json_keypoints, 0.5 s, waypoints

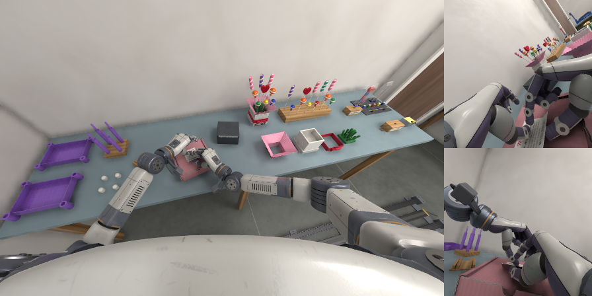R 494 133 86, 35 82 -45, 61 17 78, 8, tips 15 29 124, 16 61 126, 7 44 73, -10 41 64, -22 39 59. L 551 143 93, 46 -29 -84, -71 45 -54, 32, tips 16 -14 124, 15 -79 126, 7 -44 75, -10 -40 66, -22 -39 59. Base. Head 0 54. Camera 123 0 669, 59 0 -81, 0 -100 0
{"right": {"points": [451.8, 34.6, 140.0, 484.9, 130.8, 74.8, 502.1, 135.6, 96.9], "thumb": [14.7, 28.9, 123.9], "index": [15.6, 60.8, 125.7], "middle": [6.6, 44.0, 72.8], "ring": [-10.3, 41.0, 64.3], "little": [-21.6, 39.0, 59.1]}, "left": {"points": [496.0, 177.7, 193.4, 532.9, 155.1, 78.4, 570.0, 131.5, 107.0], "thumb": [16.2, -13.9, 124.1], "index": [15.4, -79.0, 125.9], "middle": [6.5, -43.6, 74.5], "ring": [-9.6, -39.8, 66.2], "little": [-21.6, -38.9, 59.4]}, "base": [0.0, 0.0, 0.000], "head": [0.002, 0.944]}

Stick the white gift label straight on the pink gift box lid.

{"right": {"points": [444.0, 30.4, 139.7, 478.4, 127.0, 76.3, 492.9, 131.1, 94.8], "thumb": [15.8, 32.9, 124.4], "index": [15.4, 61.4, 125.3], "middle": [6.6, 44.1, 73.0], "ring": [-10.2, 40.5, 65.8], "little": [-21.3, 39.1, 58.7]}, "left": {"points": [495.4, 177.5, 189.4, 528.6, 156.9, 71.9, 572.1, 129.3, 105.0], "thumb": [16.9, -4.7, 125.1], "index": [15.5, -78.2, 126.2], "middle": [6.5, -43.6, 74.6], "ring": [-9.7, -40.3, 65.9], "little": [-21.2, -39.0, 59.1]}, "head": [0.004, 0.943]}
